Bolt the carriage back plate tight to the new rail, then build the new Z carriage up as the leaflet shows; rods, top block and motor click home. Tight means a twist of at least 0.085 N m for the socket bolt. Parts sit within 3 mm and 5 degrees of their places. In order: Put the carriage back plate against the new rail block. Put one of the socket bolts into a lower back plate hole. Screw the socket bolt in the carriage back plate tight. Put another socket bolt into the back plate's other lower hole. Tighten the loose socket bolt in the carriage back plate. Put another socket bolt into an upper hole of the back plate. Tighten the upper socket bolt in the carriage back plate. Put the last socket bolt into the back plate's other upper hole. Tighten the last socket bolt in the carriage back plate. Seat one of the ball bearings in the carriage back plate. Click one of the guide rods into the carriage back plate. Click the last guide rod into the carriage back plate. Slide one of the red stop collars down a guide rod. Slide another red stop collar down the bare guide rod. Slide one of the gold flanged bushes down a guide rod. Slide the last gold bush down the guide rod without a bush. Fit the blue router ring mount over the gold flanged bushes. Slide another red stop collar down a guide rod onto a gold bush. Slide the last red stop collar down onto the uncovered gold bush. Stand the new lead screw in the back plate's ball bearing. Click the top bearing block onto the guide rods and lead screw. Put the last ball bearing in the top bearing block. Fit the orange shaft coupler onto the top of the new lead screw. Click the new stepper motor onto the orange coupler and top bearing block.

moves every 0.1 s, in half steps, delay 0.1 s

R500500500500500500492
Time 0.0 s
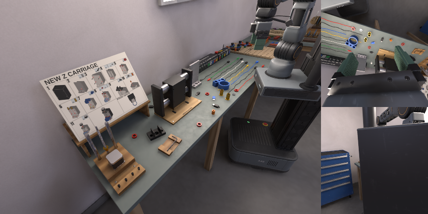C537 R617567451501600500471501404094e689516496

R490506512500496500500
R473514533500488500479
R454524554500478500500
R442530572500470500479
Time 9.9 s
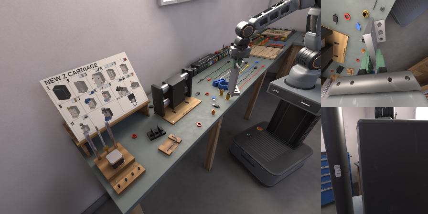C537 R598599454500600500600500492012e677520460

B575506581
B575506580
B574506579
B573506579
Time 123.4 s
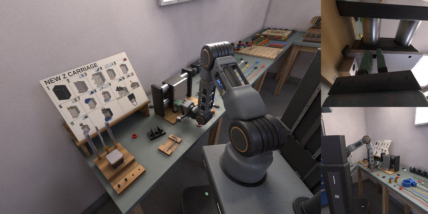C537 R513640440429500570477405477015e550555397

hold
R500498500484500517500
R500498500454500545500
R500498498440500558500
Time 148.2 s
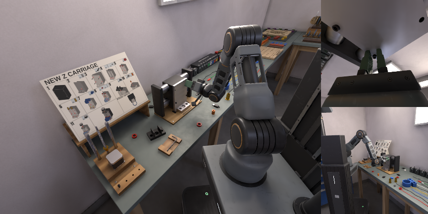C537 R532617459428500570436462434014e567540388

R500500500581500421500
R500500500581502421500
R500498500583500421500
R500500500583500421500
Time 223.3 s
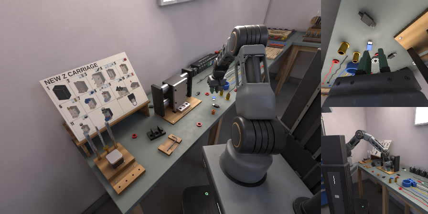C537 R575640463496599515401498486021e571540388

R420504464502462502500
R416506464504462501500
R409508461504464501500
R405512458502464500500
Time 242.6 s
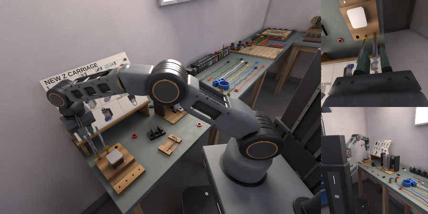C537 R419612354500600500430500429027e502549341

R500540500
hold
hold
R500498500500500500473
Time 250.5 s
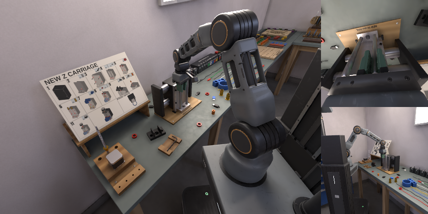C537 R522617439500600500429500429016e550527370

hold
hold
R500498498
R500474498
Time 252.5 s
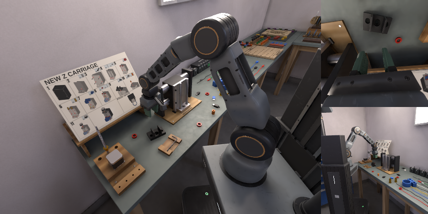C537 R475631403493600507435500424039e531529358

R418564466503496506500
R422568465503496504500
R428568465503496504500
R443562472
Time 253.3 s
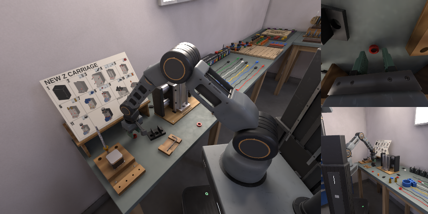C537 R453652393489599509437500422039e513544359

hold
R500502502
R503516504
R503530504
R502536502
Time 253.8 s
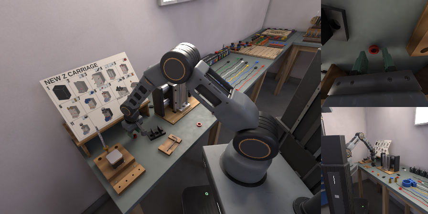C537 R453653393489599509437500422039e512545360

R500532502
R500520500
R500508500
hold
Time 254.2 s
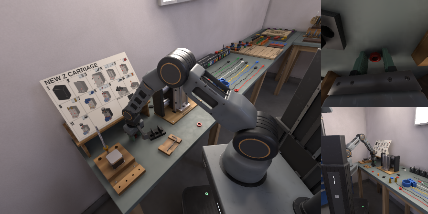C537 R454660393489599508437500422039e510548361

hold
R500502500500500500497
hold
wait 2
R500502500500500500497
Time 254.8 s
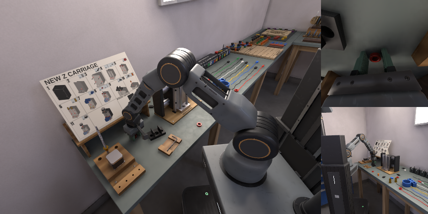C537 R454660393489599509437500422036e510548361

hold
R500502500500500500497
hold
R500502500500500500497
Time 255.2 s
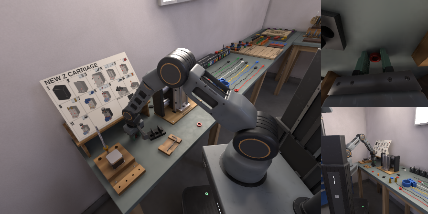C537 R454660393489599509437500422030e510548361

hold
R500502500500500500497
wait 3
R506480501
R517456507
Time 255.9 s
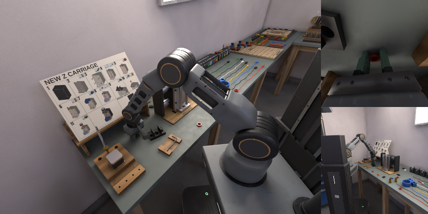C537 R454660393490599509437500422028e511547361

R540434520
R563428529500502500500
R576424535500504500500
R581426538500504500500
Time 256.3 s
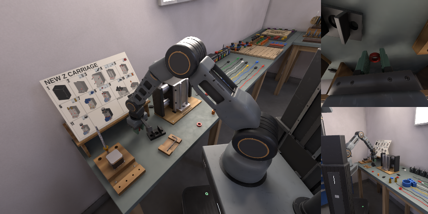C537 R464646398489599509437500423028e522536360

R583428540
R583430542500504498500
R582430544
R582432546500504500500
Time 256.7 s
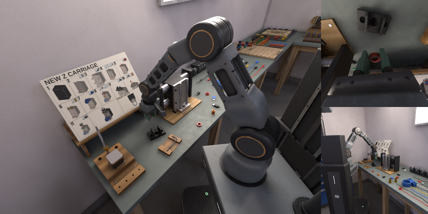C537 R481630406489599509435500424028e537526358

R583434550
R579436555500504498500
R572436564500504498500
R567436571
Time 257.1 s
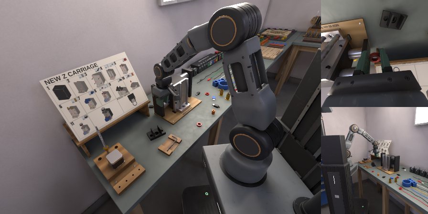C537 R498617417489599509433499426028e548521356

R565434571500504498500
R565436569
R571448570502504500500
R578468575502504500500
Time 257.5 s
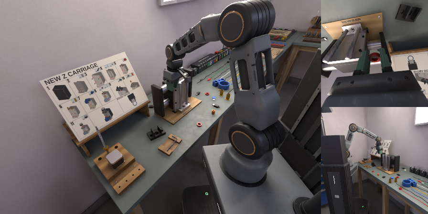C537 R512603432490599509431500427028e553521358

R582486576
R582498574500502498500
R568510558
R545518542
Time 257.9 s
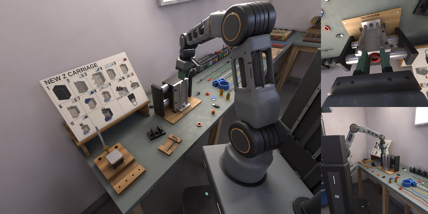C537 R529600447490599509430500429028e557524366

R521516521
hold
hold
hold
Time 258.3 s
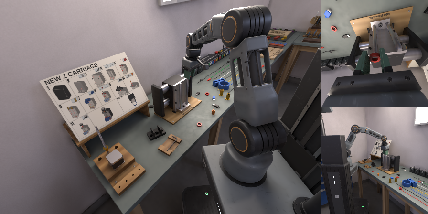C537 R533603451490599509430500429028e557525368

hold
hold
R498512500
R496526501
R496534501498502500500
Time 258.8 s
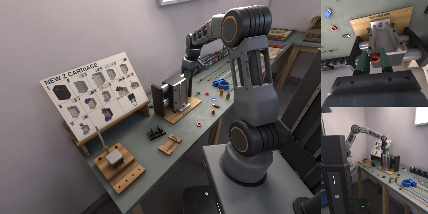C537 R533605451490599510430500429028e557526369

R498532500500502502500
R500526500507500509500
R500518502517500516500
R498514502522500523500
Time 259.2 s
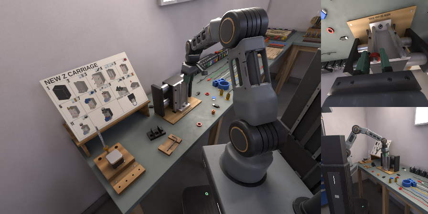C537 R533610451488599511429499429028e557526370

R496516501524500527500
R496516503527500528500
R496516503529500528500
R496516503526500526500
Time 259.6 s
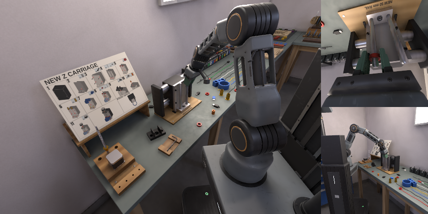C537 R532614451470591528430499429028e560524366

R498516502526500526500
R498522502522500523500
R498532502517500516500
R498552500507500505500
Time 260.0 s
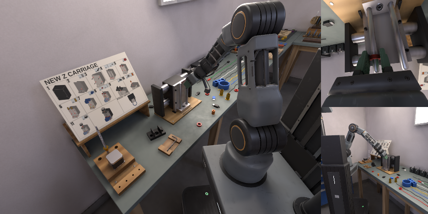C537 R532618451454576545429499429028e562524366

R498570500500500498500
R498580500
R500582500
R500580500
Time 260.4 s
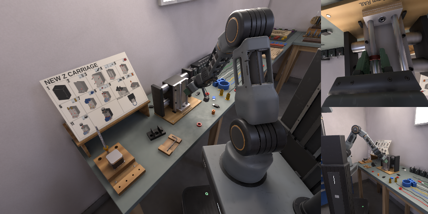C537 R532630451453576546429500429028e561528374

R500574500
R500558500
R500540500
R500520500
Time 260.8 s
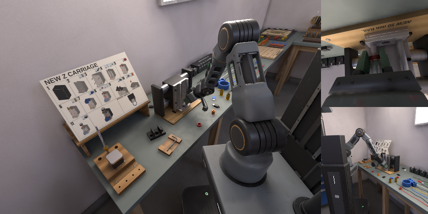C537 R532646451453576546429500429028e560536384

R500508498498500500500
hold
hold
R500500500500500500506
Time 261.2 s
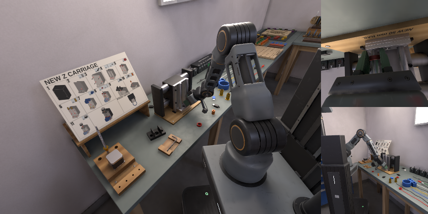C537 R532649451453576546429499429028e560538385

hold
hold
hold
R502498498
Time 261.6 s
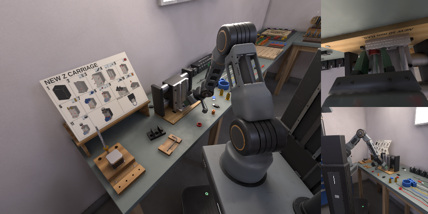C537 R532649451453576546429499429034e560538385

R516486483
R529472467500498498500
R527466451493494495500
R509468438483490493505
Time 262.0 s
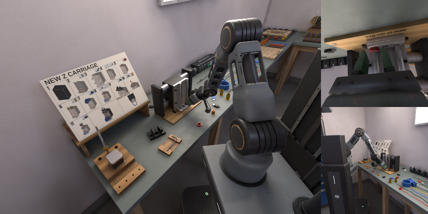C537 R536644445454577543431499428034e563532380

R482478424476486489500
R458486411472484488500
R443490406470482488500
R443490406470482488500
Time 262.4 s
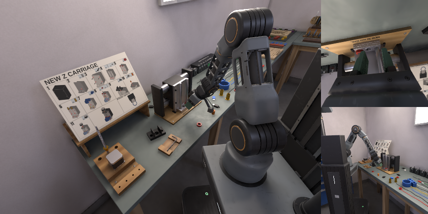C537 R529640427456587523439490422039e559526370

R451490420476484489500
R461490443483488493500
R477494469489494496500
hold
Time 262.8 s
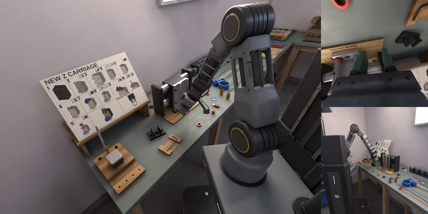C537 R521638415460591508444483419039e556523364

hold
hold
B499500502
B497500509
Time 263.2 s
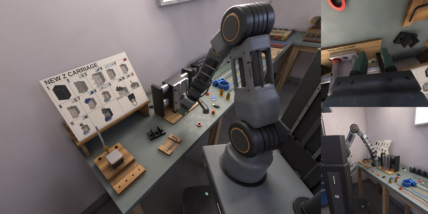C537 R521638415460591507444482419039e556523364

R500498500 B493500519
B489500530
B484499539
R500500498 B481499547
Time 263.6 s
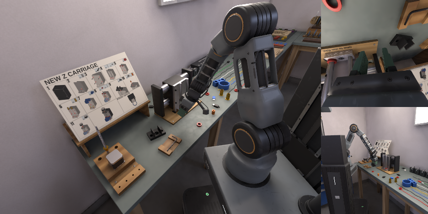C537 R519638410460591504451482415039e558523362

B478499554
B476499561
R498500500 B473498568
B470498574
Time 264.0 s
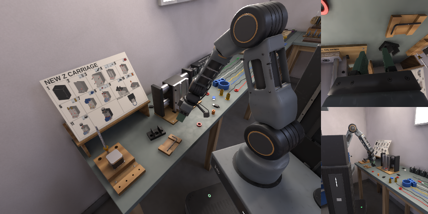C537 R517638401460591498464482408039e561523360

B468498577
B468498580
B467497583
B467497584
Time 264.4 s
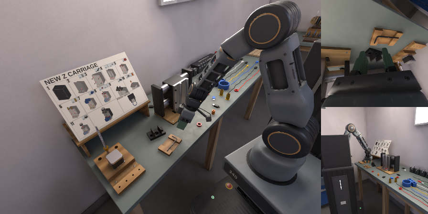C537 R515638387461591489486482403039e568523357

B467497582
B467497579
B468497577
B470498573
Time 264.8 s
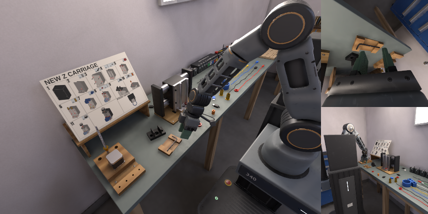C537 R518638370466591479513482402039e578523355

B472498568
B475498562
B478498556
R500500500 B481499547
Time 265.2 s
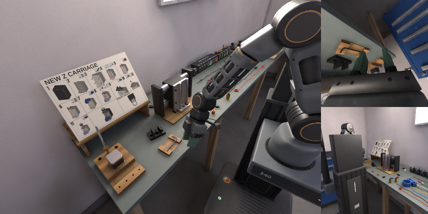C537 R523638359470591473531482407039e585523356

B484499539
R500500502 B487499531
B491499522
B496499511
